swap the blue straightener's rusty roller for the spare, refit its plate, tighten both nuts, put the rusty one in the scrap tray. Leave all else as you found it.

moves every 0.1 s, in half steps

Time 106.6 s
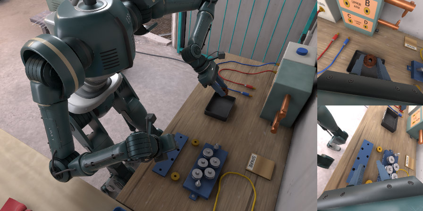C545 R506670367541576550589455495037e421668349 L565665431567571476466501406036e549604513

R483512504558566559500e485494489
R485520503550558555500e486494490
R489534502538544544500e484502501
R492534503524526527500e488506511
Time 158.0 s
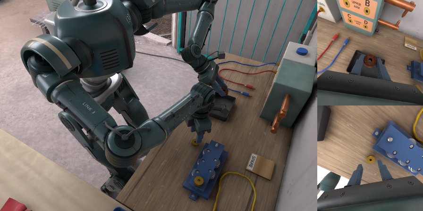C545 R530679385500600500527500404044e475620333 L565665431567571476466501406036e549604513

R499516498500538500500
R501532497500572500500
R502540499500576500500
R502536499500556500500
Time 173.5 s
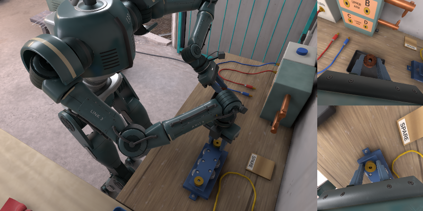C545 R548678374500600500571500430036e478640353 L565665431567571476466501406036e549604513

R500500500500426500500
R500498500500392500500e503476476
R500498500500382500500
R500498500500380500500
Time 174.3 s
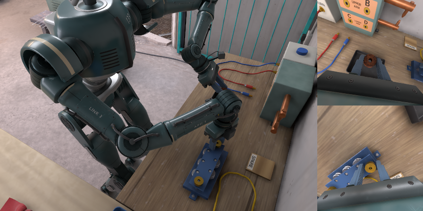C545 R548678374500600500573500569036e479632346 L565665432567571476466501406036e549604513

R500500500500378500500
R500500500500378500500
R500500500500380500500
R500500500500378500500
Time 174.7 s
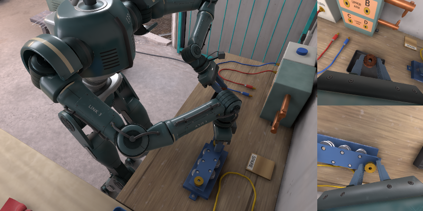C545 R548678374500600500495500600036e479629344 L565665431567571476466501406036e549604513

R500498500500378500500e505476489
R500498500500380500500
R500500500500380500500
R500500500500378500500
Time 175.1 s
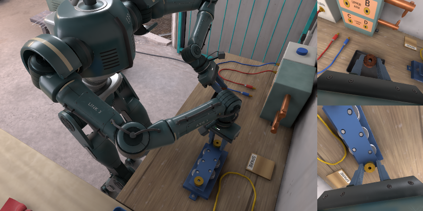C545 R547678374500600500420500560036e480625342 L565665431567571476466501406036e549604513

R502500499500378500500
R500500500500378500500
R498500501500380500500
R500498500499380498500e503482493
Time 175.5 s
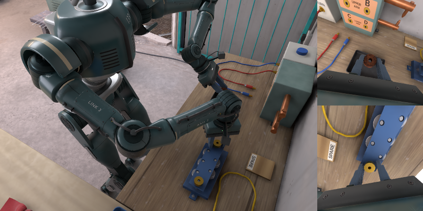C545 R547678374500600500403500477036e480622341 L565665431567571476466501406036e549604513

R500500500500378500500
R500500500500378500500
R500500500500378500500
R500500500500406500500
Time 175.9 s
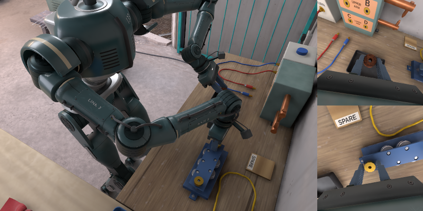C545 R547678374500600500455500411036e480619340 L565665431567571476466501406036e549604513

R500500500500452500500
hold
hold
hold
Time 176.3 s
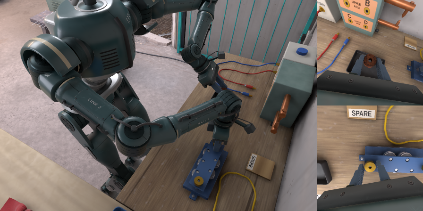C545 R547678374500600500475500403036e481619340 L565665431567571476466501406036e549604513

R500500500500500500464
hold
hold
hold
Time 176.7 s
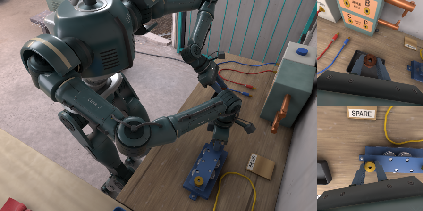C545 R548678374500600500475500403028e481619340 L565665431567571476466501406036e549604513

R500500500500526500500
R500500500500572500500e500500500
R500500500500608500500
R500500500500620500500
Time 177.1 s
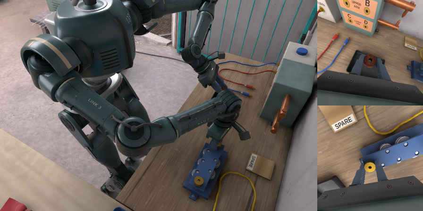C545 R548678374500600500437500423028e481619340 L565665432567571476466501406036e549604513

R500500500500622500500
R499500498500622500500
R499500498500622500500
R499500498500622500500e497510502
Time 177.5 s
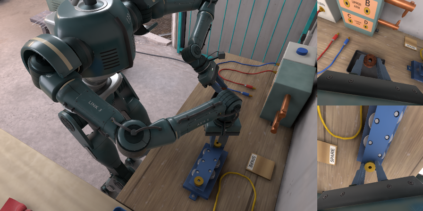C545 R548678374500600500401500510028e480623342 L565665432567571476466501406036e549604513

R499500498500622500500
R497500499500620500500
R497500499500620500500
R496500498500622500500
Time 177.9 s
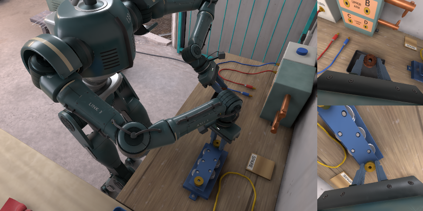C545 R548678374500600500443500582028e480626343 L565665431567571476466501406036e549604513

R496500498500622500500e495514503
R494500499500622500500
R496500501500622500500
R496500501500622500500
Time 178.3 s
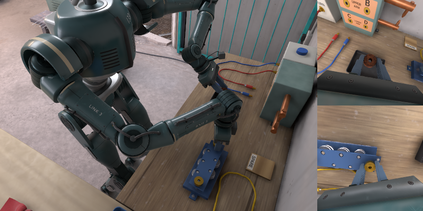C545 R548678374500600500517500599028e479629344 L565665431567571476466501406036e549604513

R496502501500620500500e496518508
R496502501500620500500
R496502501500620500500
R497502502500622500500
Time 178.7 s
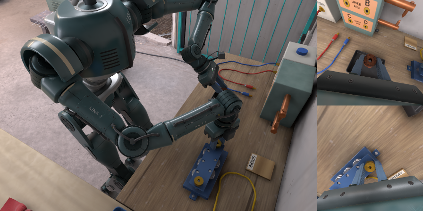C545 R548678374500600500586500551028e479633347 L565665431567571476466501406036e549604513

R497502502502622499500
R497502502502622499500e496520512
R497502502502620499500
R497502502502620499500
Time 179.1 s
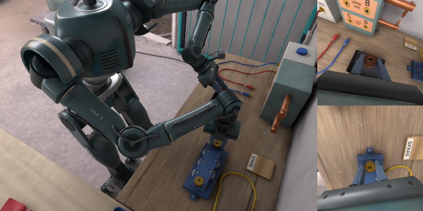C545 R548678374500600500594500467028e478637350 L565665431567571476466501406036e549604513

R497502502500596500500
R497502502500550500500
hold
hold
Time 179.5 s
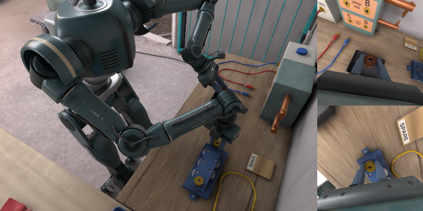C545 R548678374500600500571500430028e478640353 L565665431567571476466501406036e549604513

R498502501500498500510
R498502501500498500508
hold
hold
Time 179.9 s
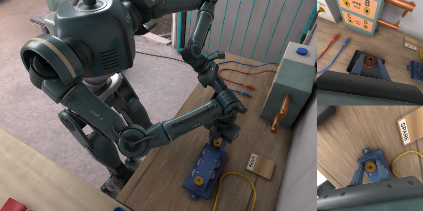C545 R548678374500600500571500430036e478640353 L565665431567571476466501406036e549604513

R500500500500492500500
R500500500500452500500
R500498500500408500500
R500498500500384500500e503476476
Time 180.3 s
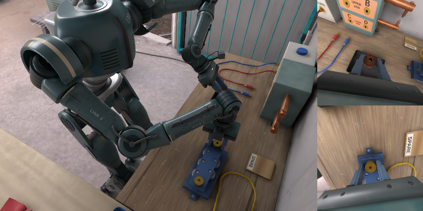C545 R547678374500600500590500457036e478638351 L565665431567571476466501406036e549604513

R501498502500380500500
R500500500500378500500
R500500500500378500500
R500500500500378500500
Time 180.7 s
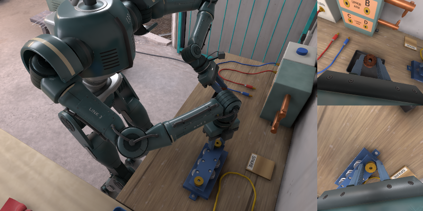C545 R547678374500600500591500541036e478634347 L565665431567571476466501406036e549604513

R500500500500378500500e506474484
R500500500500378500500
R502498499500380500500
R500500500501380502500
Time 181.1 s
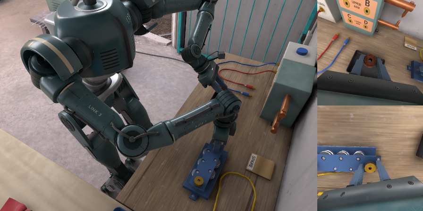C545 R548678374500600500516500599036e479629344 L565665431567570476466501406036e549604513

R500500500500380500500
R500500500500378500500
R500498500500378500500
R500500500500380500500e504478492
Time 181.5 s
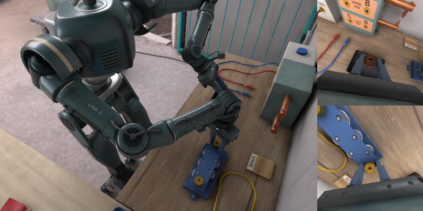C545 R548678374500600500435500576036e479626343 L565665432567571476466501406036e549604513

R500500500500380500500
R500500500499378498500
R500500500499378498500
R500500500500378500500
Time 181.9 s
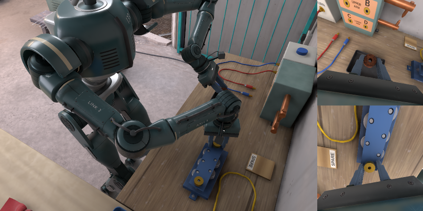C545 R547678374500600500400500499036e480623341 L565665431567571476466501406036e549604513

R500498500500380500500
R500498500500380500500
R500500500500378500500e505482497
R500500500500378500500
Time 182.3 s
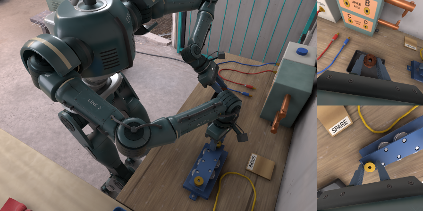C545 R548678374500600500437500423036e480620341 L565665431567571476466501406036e549604513

R500500500499386498500
R500500500499428498500
R500500500500472500500
hold
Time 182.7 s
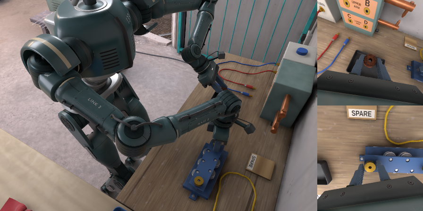C545 R548678374500600500475500403036e481618340 L565665431567571476466501406036e549604513

R500500500
R500500500500500500464
hold
hold
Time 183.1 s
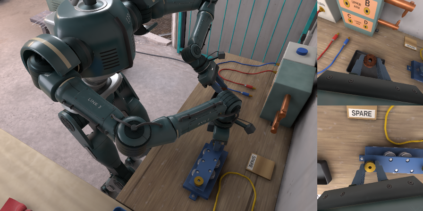C545 R548678374500600500475500403029e481618340 L565665431567571476466501406036e549604513

hold
R500500500500508500500
R500500500500548500500
R500500500500594500500
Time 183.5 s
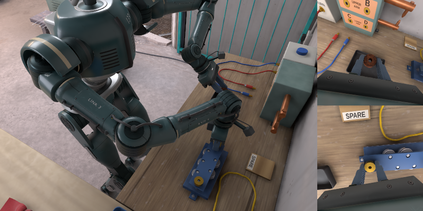C545 R548678374500600500463500407028e481619340 L565665432567571476466501406036e549604513

R500500500500616500500e498506501
R500500500500620500500
R500500500500622500500
R499500498500622500500
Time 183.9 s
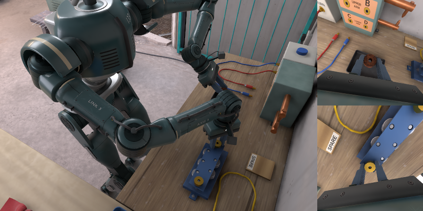C545 R548678374500600500403500477028e480621341 L565665432567571476466501406036e549604513

R499500498500622500500
R499500498500622500500
R497500499500622500500e497510502
R497500499500622500500
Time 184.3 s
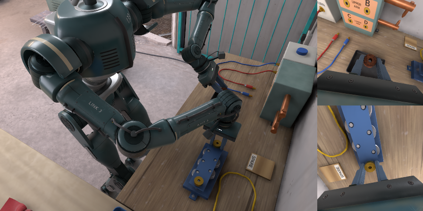C545 R548678374500600500420500560028e480624342 L565665432567571476466501406036e549604513

R497500499500622500500
R497500499502622499500
R497500499502622499500
R496500501500622500500e496516505
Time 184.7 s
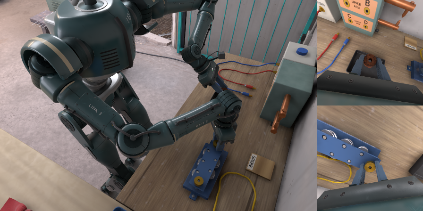C545 R548678374500600500495500600028e479628344 L565665431567571476466501406036e549604513

R496500501501620502500
R496500501501620502500
R496500501501620502500
R496500501503622501500
